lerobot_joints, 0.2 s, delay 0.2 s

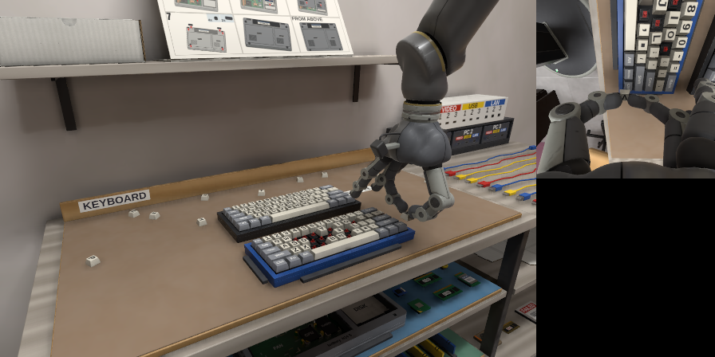R joints 53 16 16 127 -18 43 -19, 382 -257 67, 0 0 -100, 91 -41 0, 8, tips 0 -18 158, 30 114 165, 0 13 161, -30 117 163. Torso joints 686. Base. Camera 203 349 352, 61 -71 -35, -76 -65 -2
{"j1.pos": 52.9, "j2.pos": 16.3, "j3.pos": 15.6, "j4.pos": 127.2, "j5.pos": -18.5, "j6.pos": 43.1, "j7.pos": -19.0, "grip.pos": 5, "thumb_x.pos": 0.0, "thumb_y.pos": -17.7, "thumb_z.pos": 158.1, "index_x.pos": 30.3, "index_y.pos": 113.8, "index_z.pos": 165.4, "middle_x.pos": 0.0, "middle_y.pos": 13.1, "middle_z.pos": 160.8, "ring_x.pos": -30.3, "ring_y.pos": 117.5, "ring_z.pos": 163.2, "t1.pos": 686.2, "forward.pos": 0.0, "left.pos": 0.0, "turn_left.pos": 0.0}

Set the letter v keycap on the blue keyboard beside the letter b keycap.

{"j1.pos": 51.4, "j2.pos": 15.9, "j3.pos": 23.7, "j4.pos": 127.2, "j5.pos": -21.8, "j6.pos": 45.0, "j7.pos": -43.4, "grip.pos": 0, "thumb_x.pos": 0.0, "thumb_y.pos": -15.7, "thumb_z.pos": 157.1, "index_x.pos": 30.3, "index_y.pos": 110.7, "index_z.pos": 167.6, "middle_x.pos": 0.0, "middle_y.pos": 9.4, "middle_z.pos": 159.2, "ring_x.pos": -30.3, "ring_y.pos": 112.0, "ring_z.pos": 167.0, "t1.pos": 686.2, "forward.pos": -0.1, "left.pos": 0.0, "turn_left.pos": 0.0}
